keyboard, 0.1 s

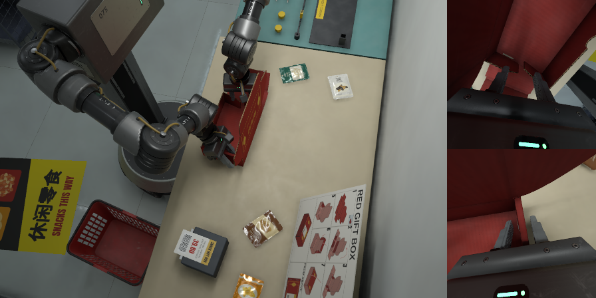R -85 1256 502, 46 83 -31, -31 -18 -93, 36. L -45 1208 720, 0 100 0, -100 0 8, 51. Base. Camera 1288, -8 91 40, 100 9 0

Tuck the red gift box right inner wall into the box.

R> r5 w1 i2 l1
